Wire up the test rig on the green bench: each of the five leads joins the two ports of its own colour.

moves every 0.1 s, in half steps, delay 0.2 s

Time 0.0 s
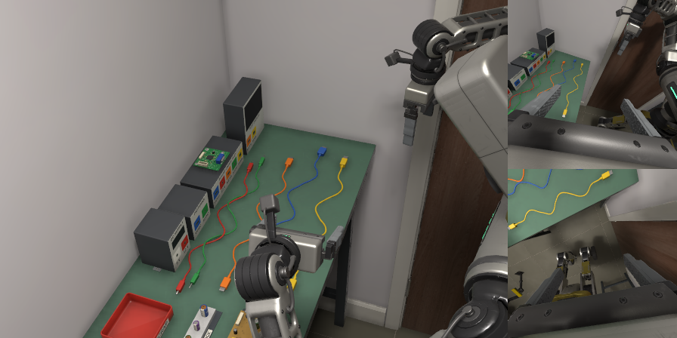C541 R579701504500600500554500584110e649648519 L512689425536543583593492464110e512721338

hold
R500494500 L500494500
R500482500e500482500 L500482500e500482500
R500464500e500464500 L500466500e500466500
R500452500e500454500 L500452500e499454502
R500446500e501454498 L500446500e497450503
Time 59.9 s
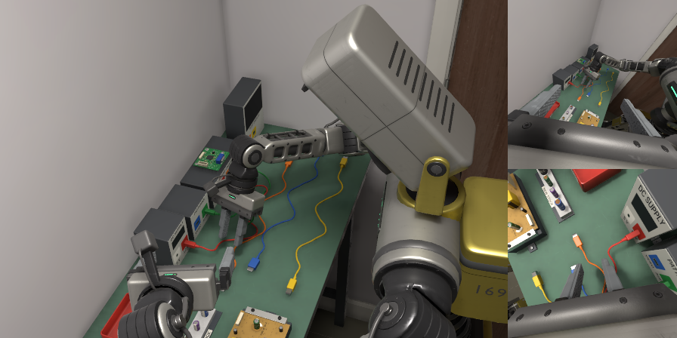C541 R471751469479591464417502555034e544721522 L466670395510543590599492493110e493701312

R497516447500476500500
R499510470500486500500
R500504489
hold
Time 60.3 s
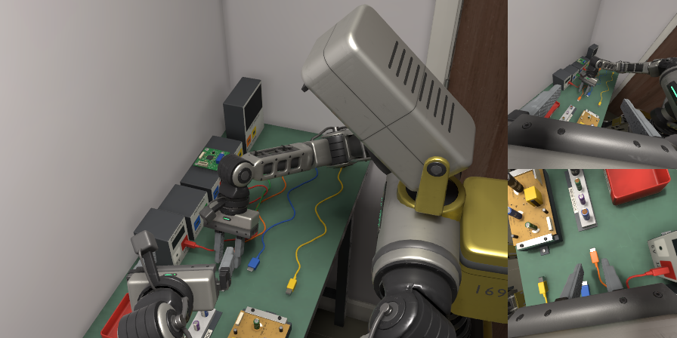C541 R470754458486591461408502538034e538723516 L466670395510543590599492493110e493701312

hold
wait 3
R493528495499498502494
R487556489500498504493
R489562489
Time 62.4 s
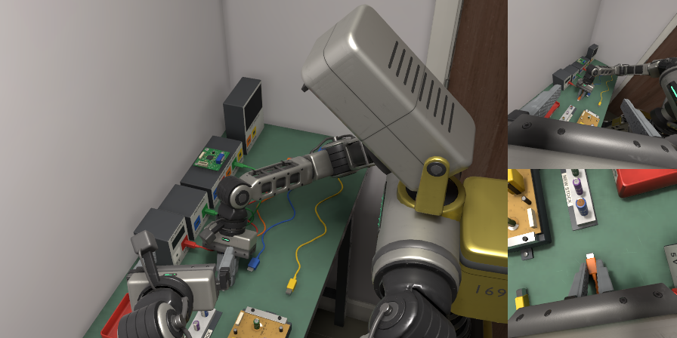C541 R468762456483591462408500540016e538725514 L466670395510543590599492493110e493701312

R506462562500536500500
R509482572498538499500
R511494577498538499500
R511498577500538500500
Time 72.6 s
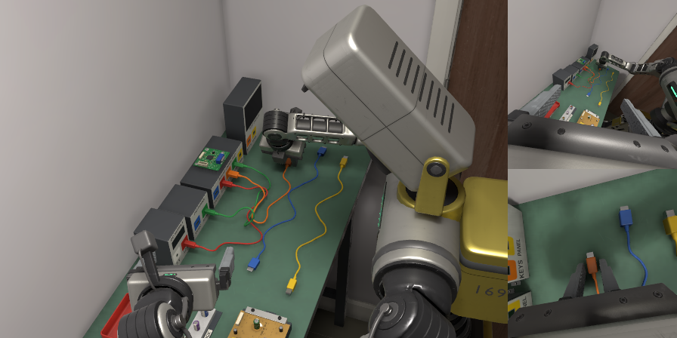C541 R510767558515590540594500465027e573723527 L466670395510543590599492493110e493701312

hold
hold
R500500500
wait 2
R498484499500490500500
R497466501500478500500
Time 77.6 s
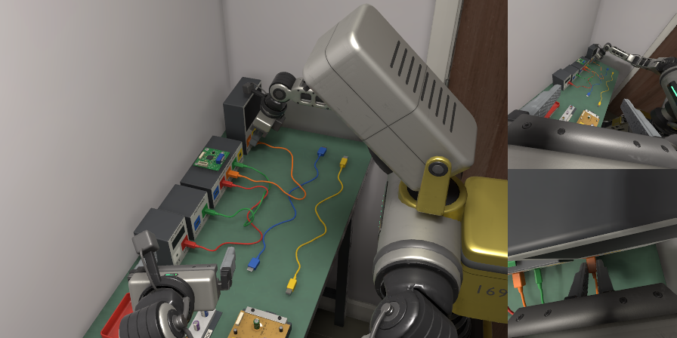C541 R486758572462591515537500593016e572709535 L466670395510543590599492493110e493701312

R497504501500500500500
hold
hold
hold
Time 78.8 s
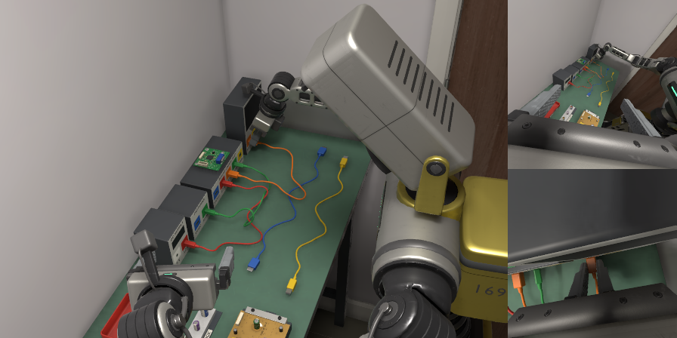C541 R486758572462591515537500593016e573709536 L465670395510543590599492493110e493701312

hold
R500500500500500500500
hold
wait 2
R502500501500500500511
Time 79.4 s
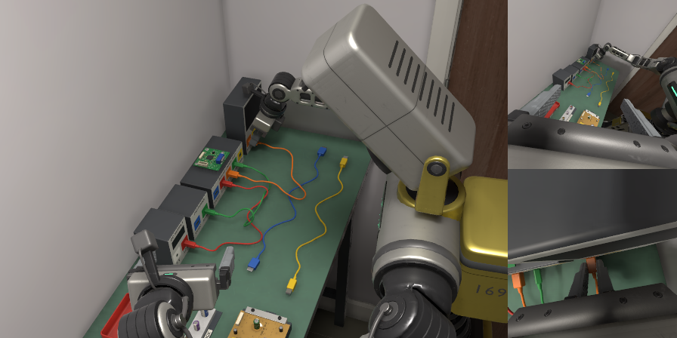C541 R486758572462591515537500593016e573709536 L466670395510543590599492493110e493701312

hold
hold
hold
R503496499500502500500
R513482494499508497500
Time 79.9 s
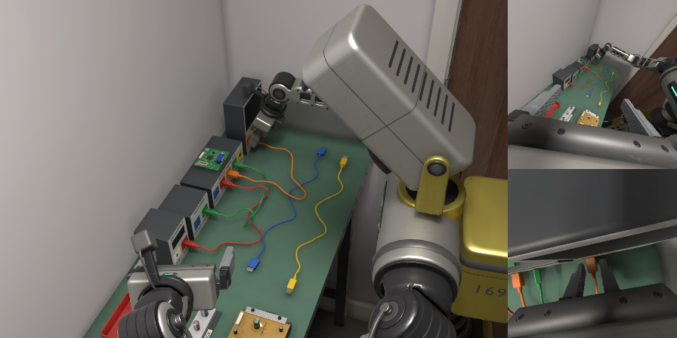C541 R486758573462591515537500593027e573709536 L466670395510543590599492493110e493701312

R524468492499518497500
R526468493500528500500
R526476495500534500500
R527484496500536500500
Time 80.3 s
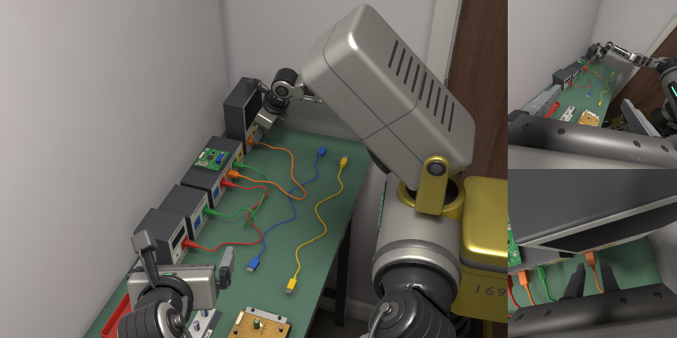C541 R490753571465591520549500587027e578705537 L466670395510543590599492493110e493701312

R530492499501536498503
R533498498501536498500
R533498498500536500500
R535500498500536500500
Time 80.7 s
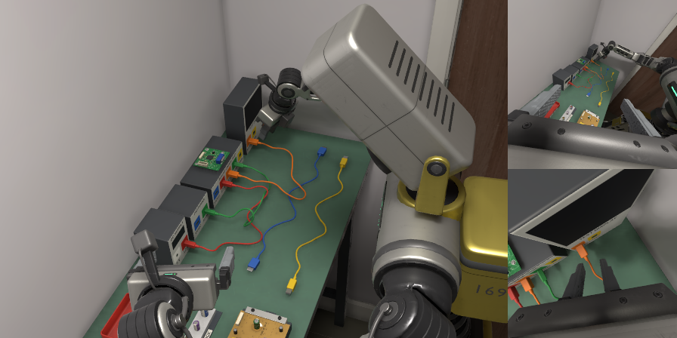C541 R497751571472592529571499571030e582703537 L466670395510543590599492493110e493701312

R535500498501536498500
R536500497501536498500
R536500497500536500500
R536500497500536500503
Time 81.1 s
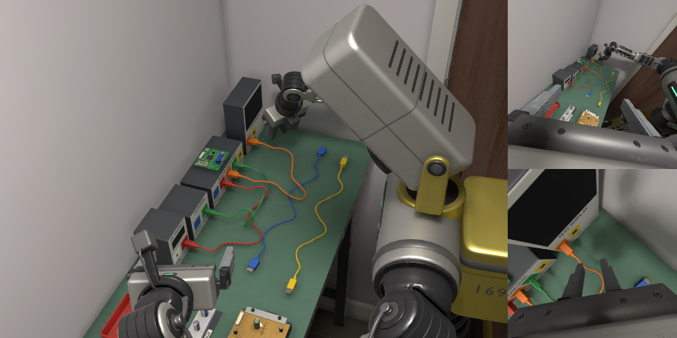C541 R504751570481592536587499549030e586702537 L466670395510543590599492493110e493701312

R536500497500536500500
R536500497501536498500
R537500497501536498500
R536500497500536500500
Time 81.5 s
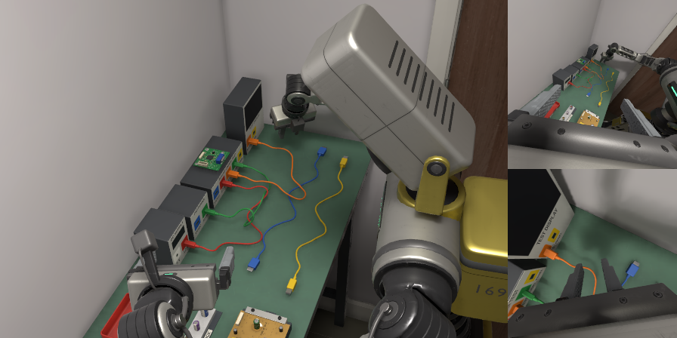C541 R512751569492591540597498524033e588702537 L466670395510543590599492493110e493701312

R536500495500536500503
R536500495501536498500
R536502495501536498500
R536506495502536501500
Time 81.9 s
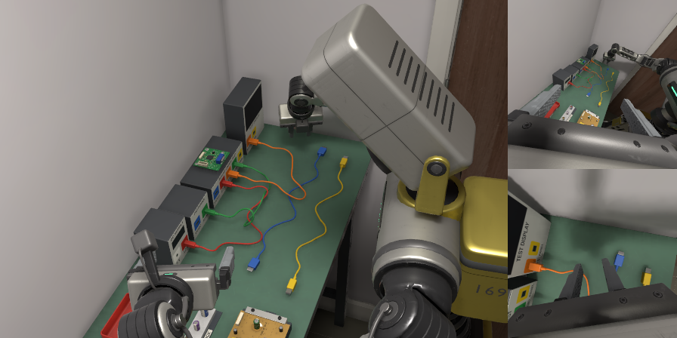C541 R520750568503591541600498497036e590704535 L466670395510543590599492493110e493701312

R539510494502536501500
R539512494501536498500e507510494
R534510494501534498500e507508494
R528510494500526500500
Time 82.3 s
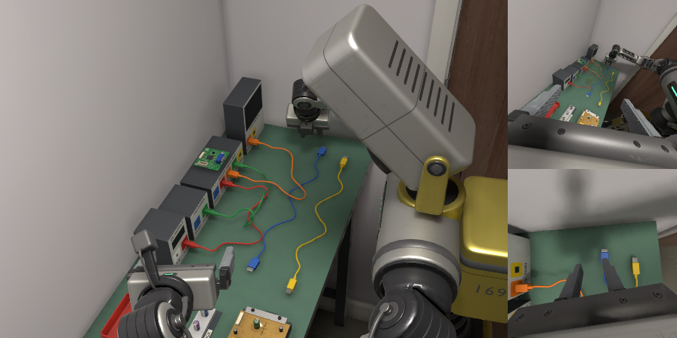C541 R528752567514591539595498470036e591707534 L466670395510543590599492493110e493701312

R521508495500518500500
R510504497500510500500
hold
R500500500
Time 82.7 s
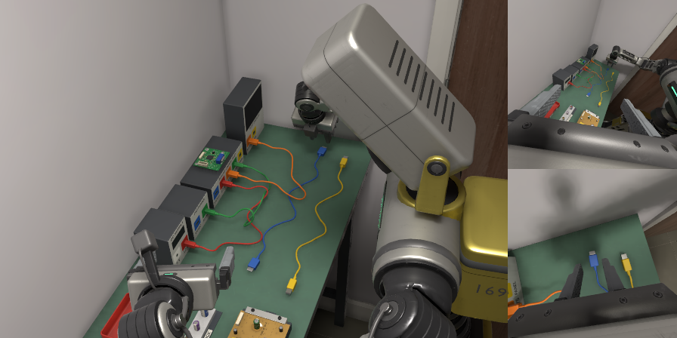C541 R533754566520591537590498456036e592709532 L466670395510543590599492493110e493701312

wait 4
R502530505499500502495
R503558510501500503494
R503564508 L500500500
R500550504
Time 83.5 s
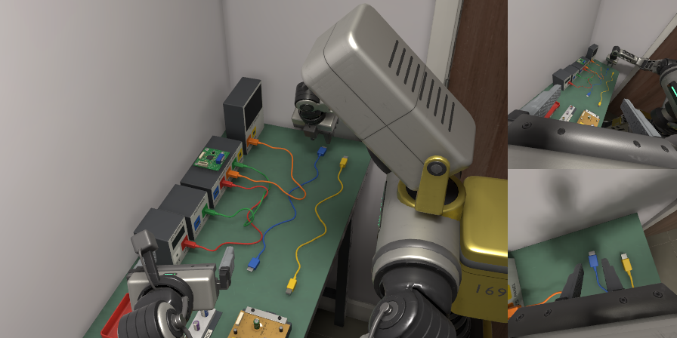C541 R533758567519591536590499456030e593711531 L466670395510543590599492493110e493701312

R499528502
R500510500
hold
hold
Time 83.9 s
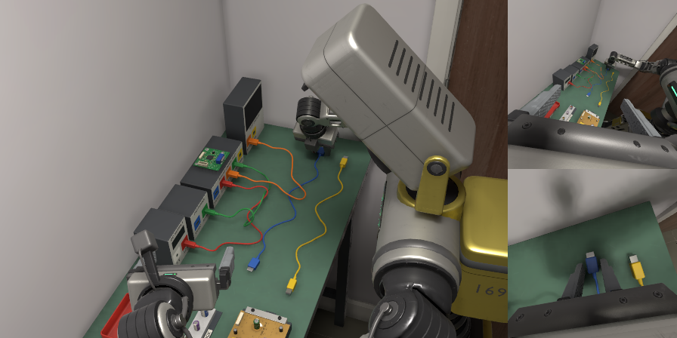C541 R533767568519591537590499456030e593714530 L466670395510543590599492493110e493701312

R500498500499500502470
hold
hold
hold
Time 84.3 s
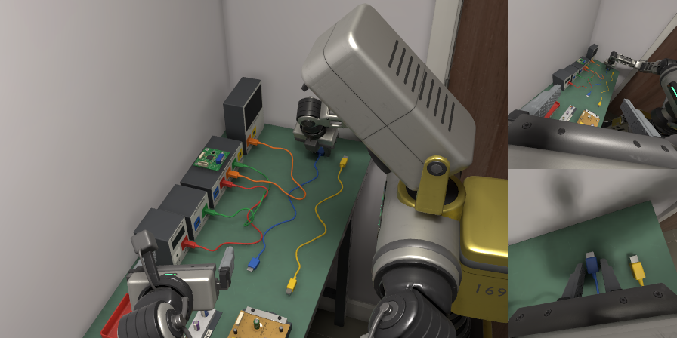C541 R533767568518591537590500456019e593714529 L466670395510543590599492493110e493701312

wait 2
R498470499500492500500
R496442499500484500500e511468515
R485434490500478500500
R469442480501472498500
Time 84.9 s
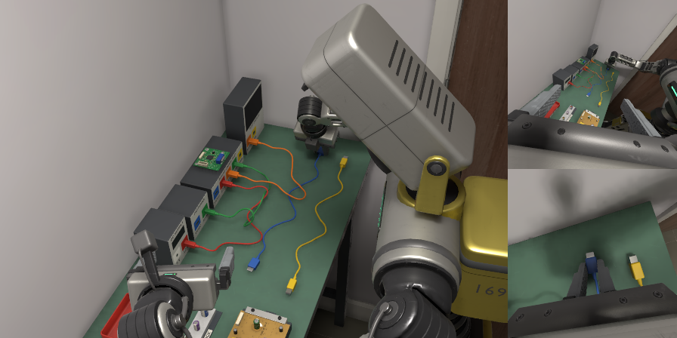C541 R533763568516591538591500459019e595710531 L466670395510543590599492493110e493701312

R457460468501466498500
R451478462500464500500
R446492458499462502500
R445498455500462500500
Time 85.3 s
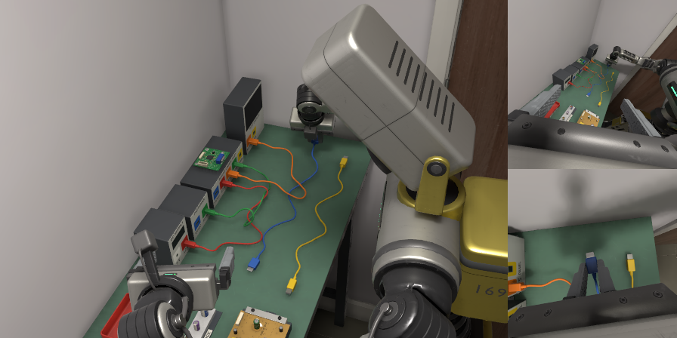C541 R526752562509591541598499481019e593706534 L466670395510543590599492493110e493701312

R445500455500464500500
R445500455499464502500
R445500453497464501500
R446500451498462499500
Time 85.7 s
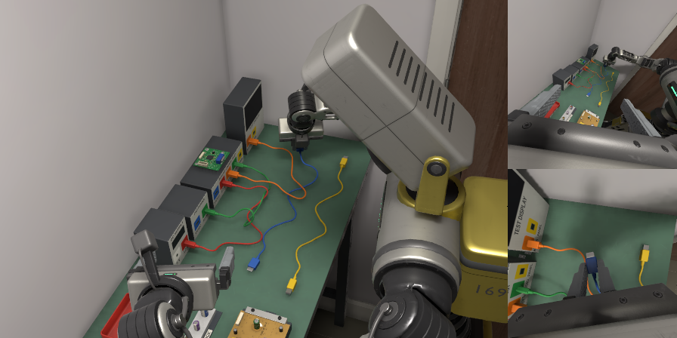C541 R514751553497591542600500508019e587707535 L466670395510543590599492493110e493701312

R445500453500462500500
R445500453500464500500
R445500453500464500500
R446500451499464502500
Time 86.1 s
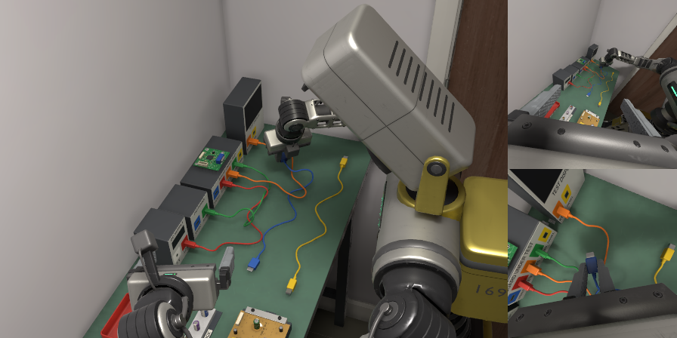C541 R502751543485591539593499536019e579711534 L466670395510543590599492493110e493701312

R446500451499462502500
R446500451500462500500
R446500451500464500500
R446500451500464500500
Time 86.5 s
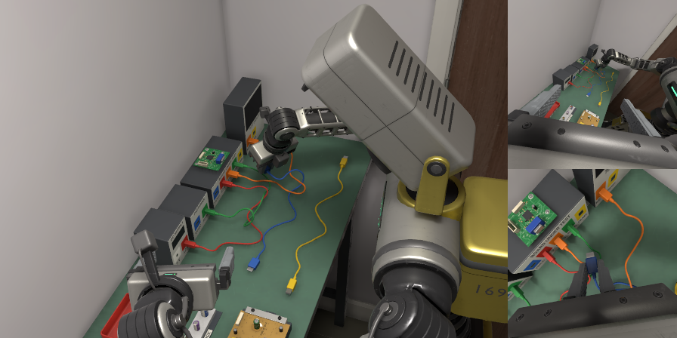C541 R490751532475591533580500561019e571715532 L466670395510543590599492493110e493701312

R446500451499464502500
R447504454499464502500
R452516469500464500500
R457528483500464500500
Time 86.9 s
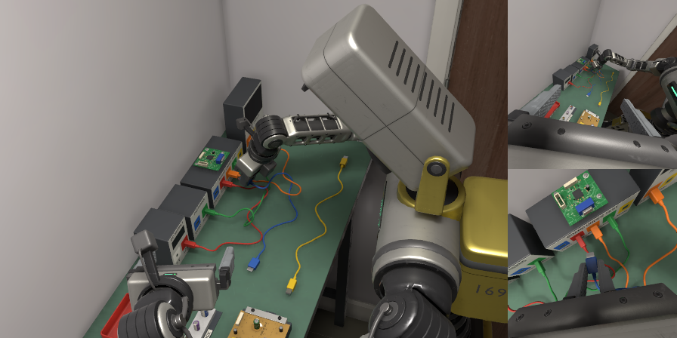C541 R478751521466591525560500580019e562719529 L466670395510543590599492493110e493701312

R465534495498472499500
R475530503497480501500
R485518505499490502500
hold
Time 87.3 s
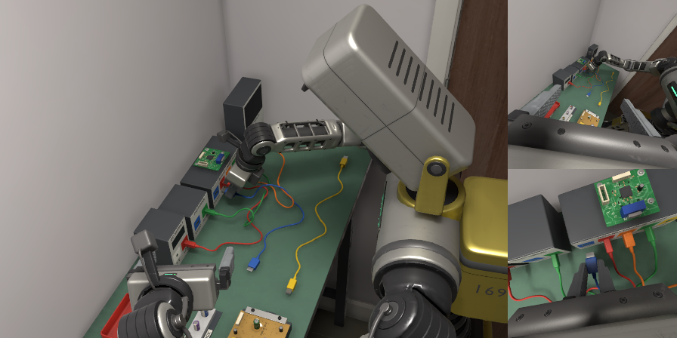C541 R470757518462591517540500592019e559720528 L466670395510543590599492493110e493701312

hold
hold
hold
hold
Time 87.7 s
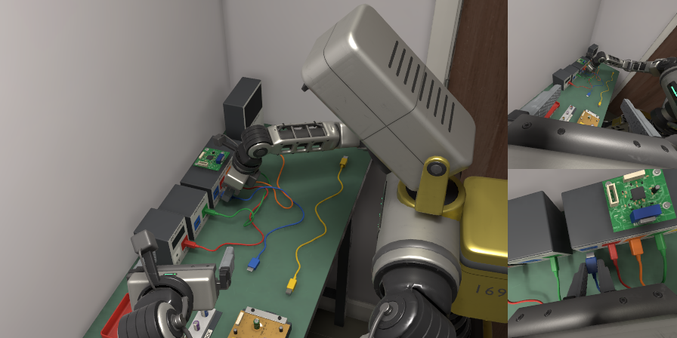C541 R468758519461591515537500593019e559720528 L466670395510543590599492493110e493701312

hold
R497500501
R493500502
R490500503
R490500505
R490500505
R490500505
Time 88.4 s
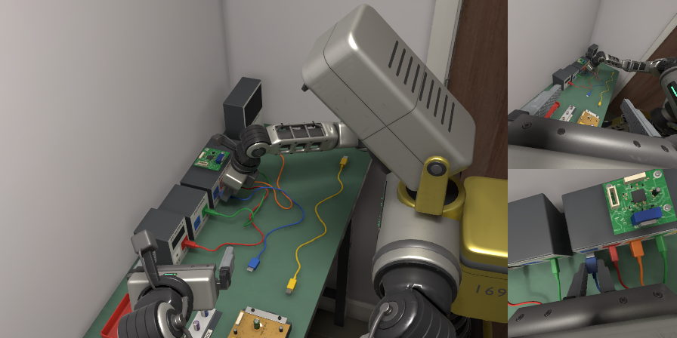C541 R467759519461591516538500593019e558720527 L466670395510543590599492493110e493701312

R487500506
R483500506
R479500509
R477502510
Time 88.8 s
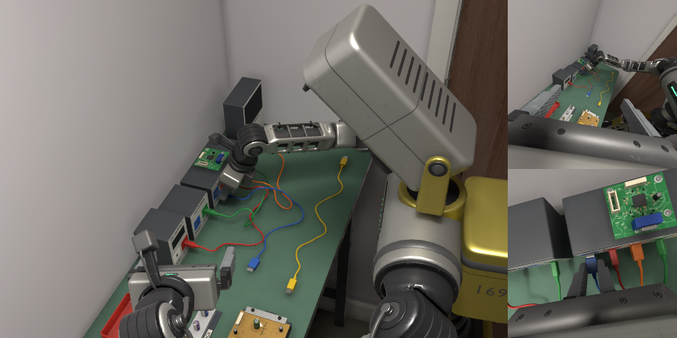C541 R466758520462591515537500593019e556720527 L466670395510543590599492493110e493701312

R474502511
R472502513
R472502513
R497502501501500503500
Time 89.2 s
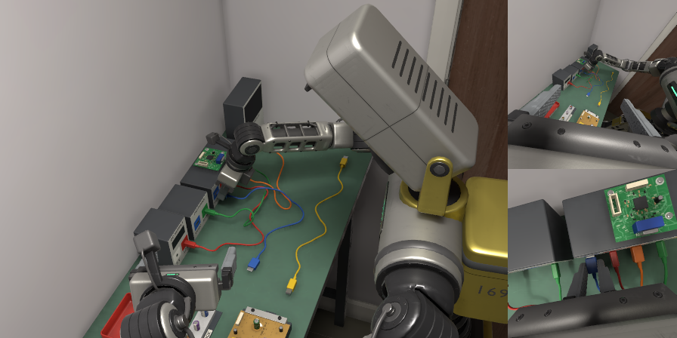C541 R465758520463592515537500593019e554720526 L466670395510543590599492493110e493701312

hold
hold
hold
hold
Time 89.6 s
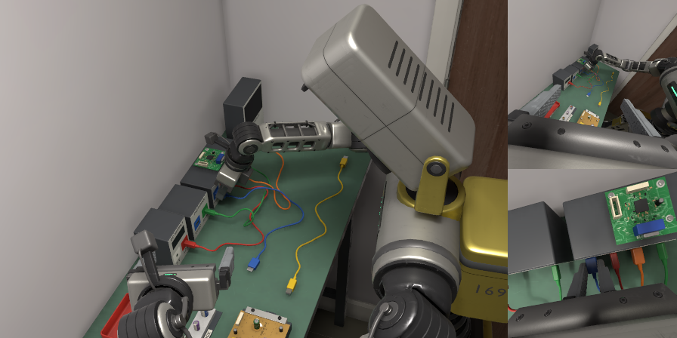C541 R465758520463592515537500593019e554720526 L465670395510543590599492493110e493701312

hold
R500502500502500505500
R503502499
R505502498
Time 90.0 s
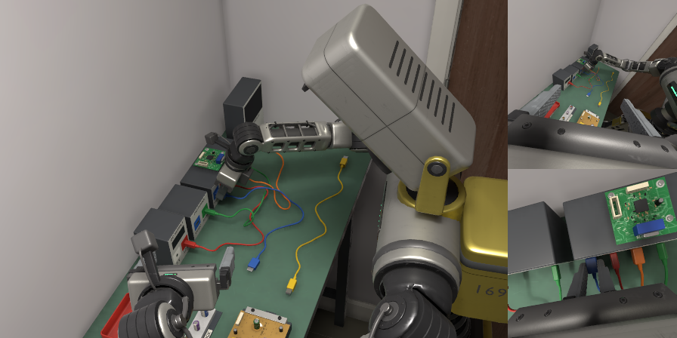C541 R465758520462591516537500593019e555720527 L466670395510543590599492493110e493701312

hold
hold
R500500500500500500500
hold
hold
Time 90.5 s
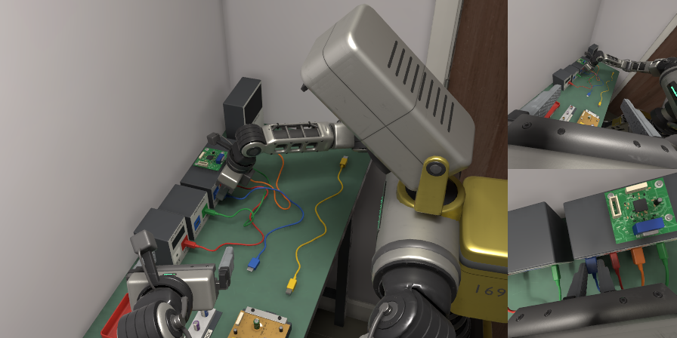C541 R465758520461590516537500593019e556720527 L465670395510543590599492493110e493701312

hold
R502500501500500500511
hold
hold
hold
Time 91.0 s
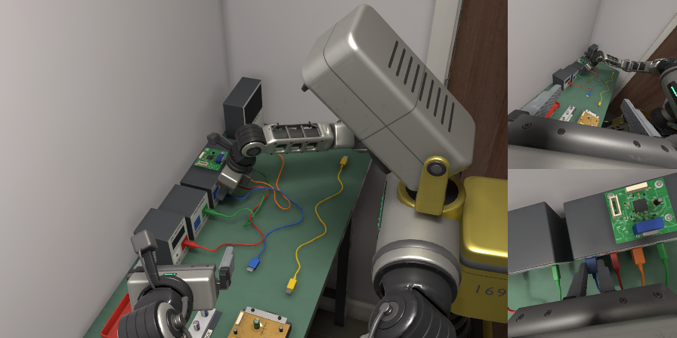C541 R465758520461591516537500593030e556720527 L466670395510543590599492493110e493701312

R501498498
R511484494499492497500
R524466488499484497500
R529462481500474500500
R526472476500466500500
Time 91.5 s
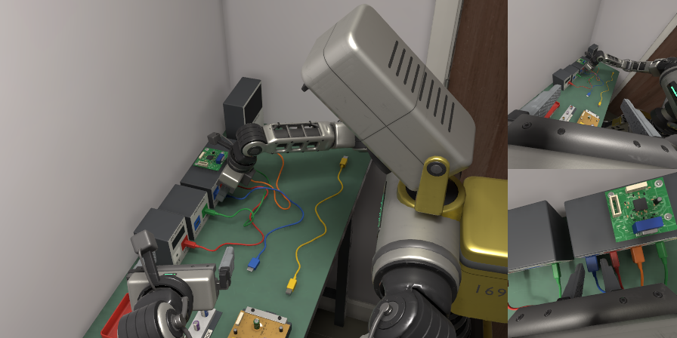C541 R466756519461591514534500594030e558719528 L465670395510543590599492493110e493701312

R520486465498462499500
R515494456498460499503
R514500452501460498500
R514502452501460498500
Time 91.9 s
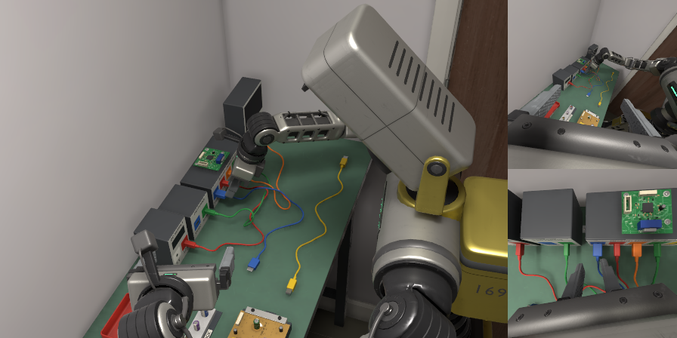C541 R472751513459591503509500600030e563715531 L466670395510543590599492493110e493701312

R514502452498462499500
R516500453498462499500
R517500451500462500500
R514500452500462500500
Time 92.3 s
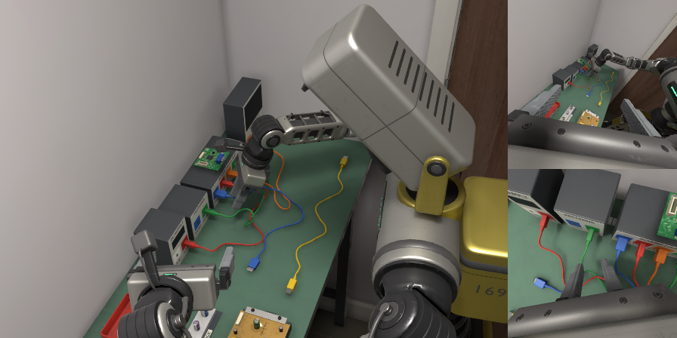C541 R475751503460591491479500598033e564715532 L466670395510543590599492493110e493701312

R514500452498460499500
R516500453499460497503
R516500453501462498500
R517500451500462500500
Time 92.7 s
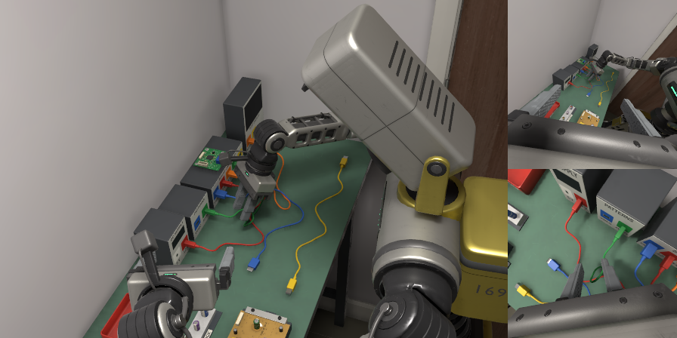C541 R478751492464591480452501587033e562715532 L466670395510543590599492493110e493701312

R517502451500462500500
R518504453500460500500
R520508454500460500500
R523514453500462500500
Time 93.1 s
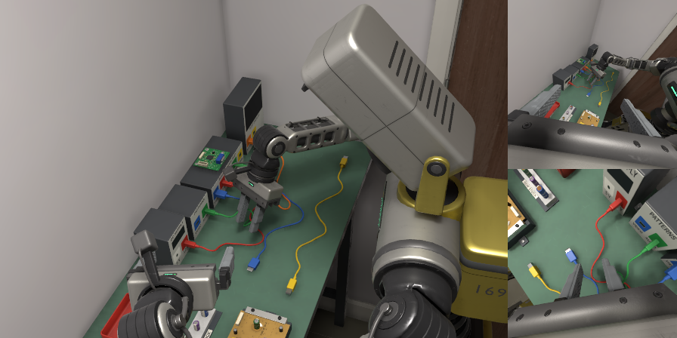C541 R482751481472592471428500570036e559716530 L466670395510543590599492493110e493701312

R520516460500470500500
R514512469499476497500
R508506484501486498500
R502502494500496500500
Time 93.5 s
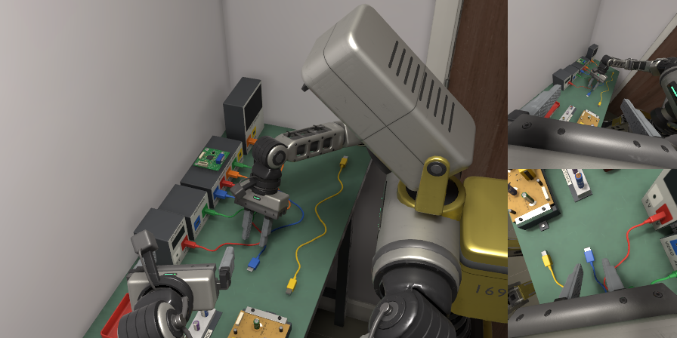C541 R486754472480592465413500549036e557718529 L466670395510543590599492493110e493701312

hold
R500500500
hold
hold
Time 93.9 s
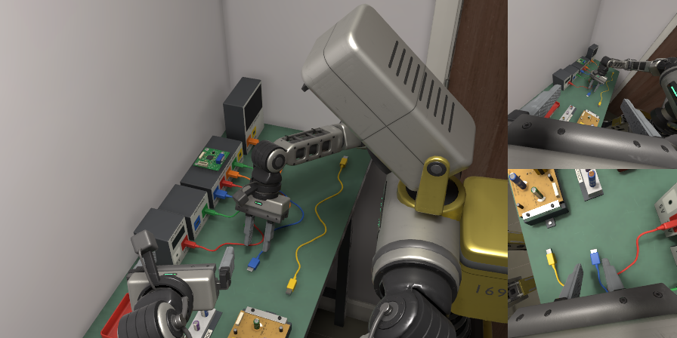C541 R487754471482592464411501546036e557718528 L466670395510543590599492493110e493701312

hold
R493530495500502500495
R489556489500502500494
R491560490
R493548495
R499528497
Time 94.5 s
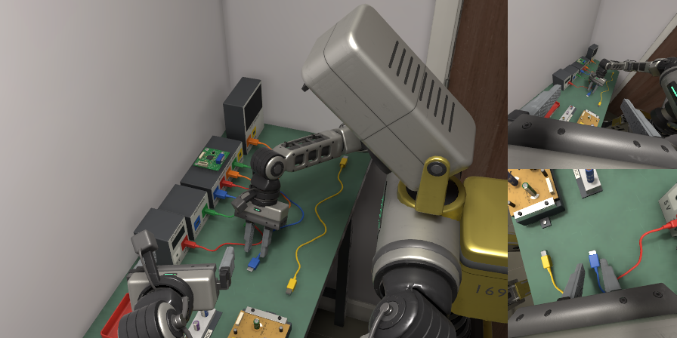C541 R485762469482592464411501546030e557722526 L466670395510543590599492493110e493701312

R501510498
hold
hold
R500500500500502500470
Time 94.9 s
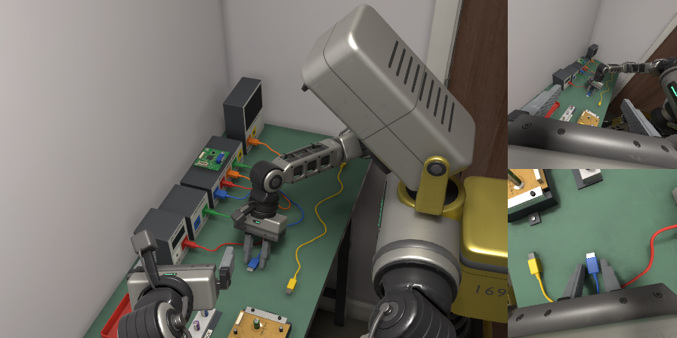C541 R485767469482592464411501546030e557723525 L466670395510543590599492493110e493701312

hold
hold
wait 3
R499474502500510500500
R497448503500522500500
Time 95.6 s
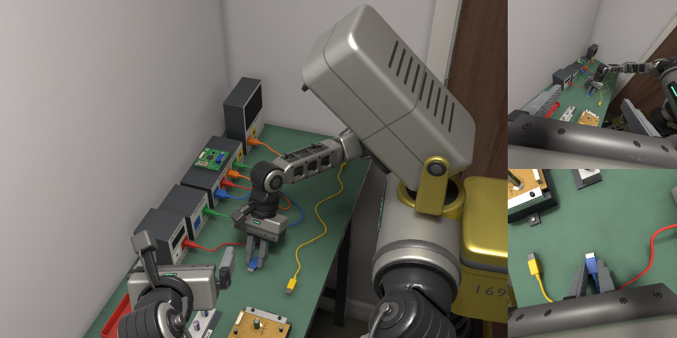C541 R485767469481592464412501547019e557723525 L466670395510543590599492493110e493701312

R492438505500530500500
R486444509500536500500
R479460515500538500500
R473476520500538500500
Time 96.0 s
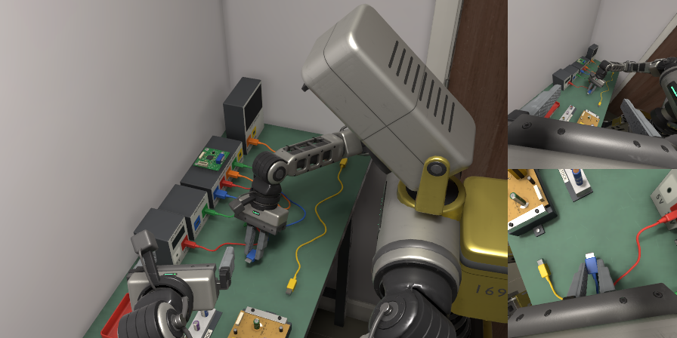C541 R484757470475592468421501562019e556721526 L466670395510543590599492493110e493701312

R471488525500538500500
R470492527500538500500
R470496527502538501500
R470498527501538503500
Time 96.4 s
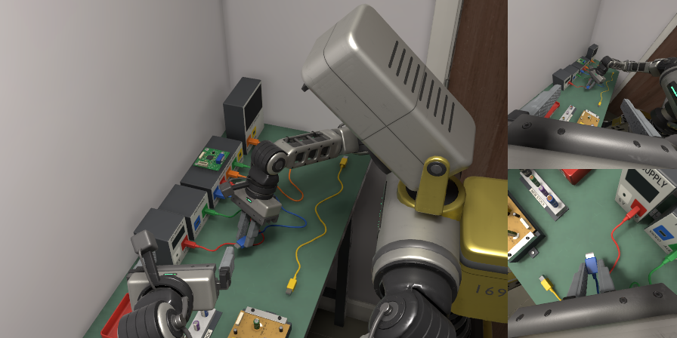C541 R478752475467592476443501582019e554721525 L466670395510543590599492493110e493701312

R472498528499538502500
R474500529500538500500
R471500530500538500500
R471500530500538500500
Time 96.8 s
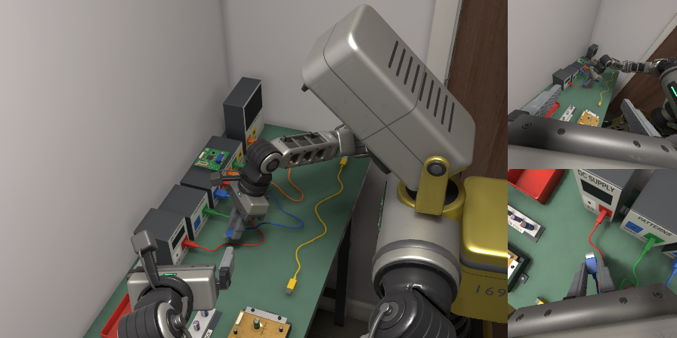C541 R472751481462591487468501595019e552723523 L466670395510543590599492493110e493701312

R472500528502538501500
R472500528502538501500
R476506523500536500500
R477514521500538500500
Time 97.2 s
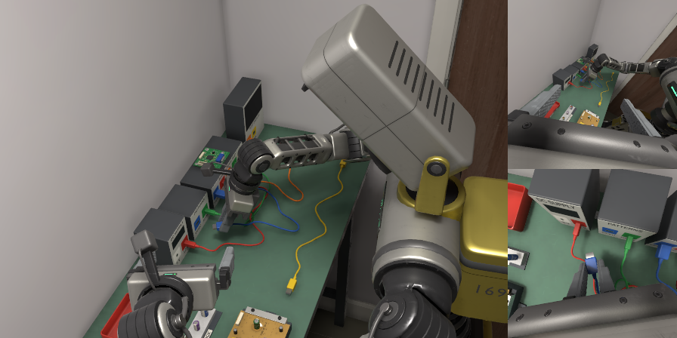C541 R466751487459591499497500600019e548724520 L466670395510543590599492493110e493701312

R481522516502538501500
R482528512501536503500
R483528511499530502500
R484522509500520500500
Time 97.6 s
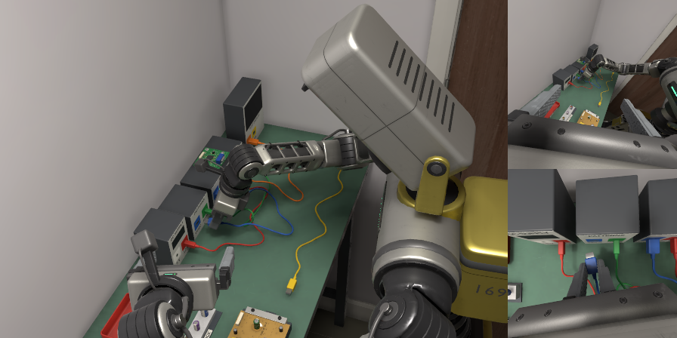C541 R461755491460591510525500597019e544727516 L466670395510543590599492493110e493701312

R490510505500510500500
hold
R500500500
hold
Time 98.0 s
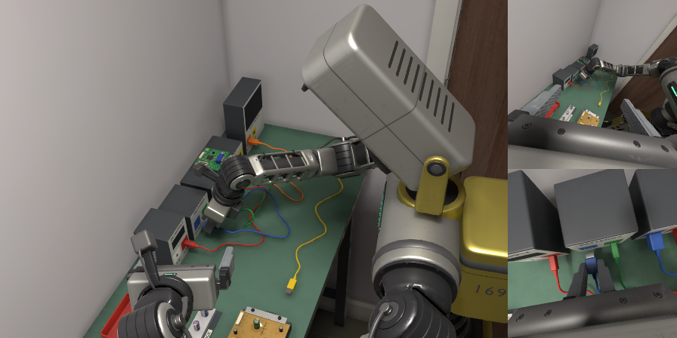C541 R458759493462591515538500593019e542728513 L466670395510543590599492493110e493701312

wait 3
R497500501
R495500502
R493500502
R495500502
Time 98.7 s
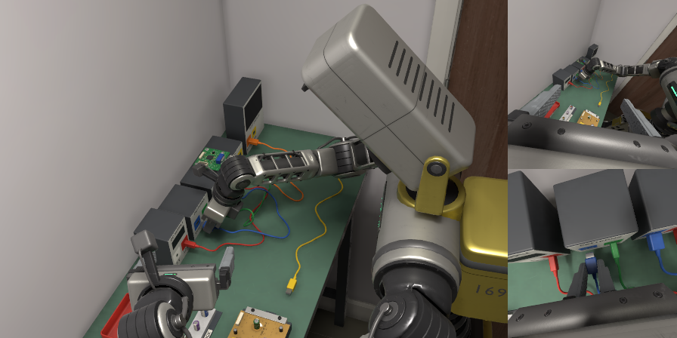C541 R458759493462591515537500593019e542728513 L466670395510543590599492493110e493701312

R495498502
R492498503
R488500504
R488500504
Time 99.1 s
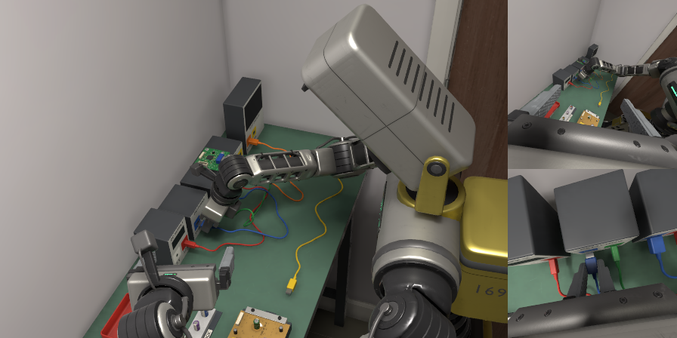C541 R456759493462591515537500593019e541728513 L466670395510543590599492493110e493701312

R487500506
R484500507
R480500507
R479500509
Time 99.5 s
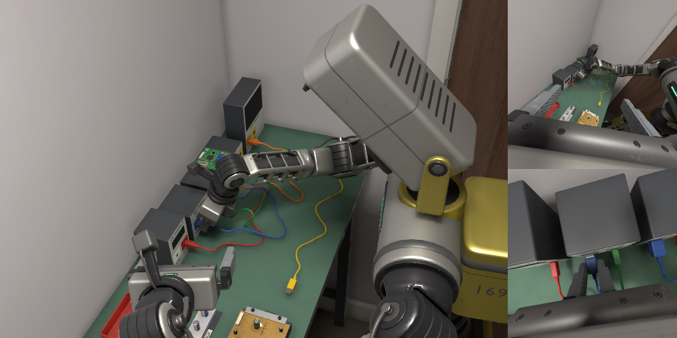C541 R455759494463592515537500593019e540727513 L466670395510543590599492493110e493701312

R474502511
R472502513
R474502511
R497502501501500503500
